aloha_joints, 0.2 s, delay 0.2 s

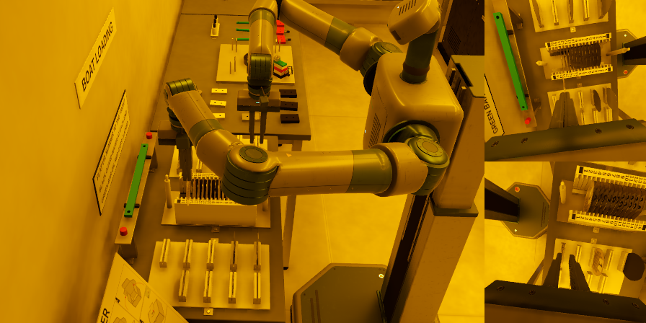R joints 105 42 -105 133 94 -79 -1, 443 -173 148, 1 1 -100, 100 0 1, 19. L joints 103 24 -96 91 102 -90 -25, 634 95 218, -2 1 -100, -100 0 2, 0. Torso joints 683. Base. Camera 476 1219 1191, 1 -77 -63, -100 -2 2
[1.796, 0.425, -1.681, 1.582, 1.784, -1.564, -0.428, 0.00, 1.828, 0.739, -1.830, 2.327, 1.643, -1.374, -0.012, 0.15, 0.683, 0.000, 0.000, 0.000]

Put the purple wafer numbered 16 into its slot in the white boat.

[1.759, 0.233, -1.684, 1.429, 1.774, -1.531, -0.391, 0.00, 1.796, 0.814, -1.862, 2.362, 1.583, -1.373, -0.044, 0.15, 0.682, 0.000, 0.000, 0.000]
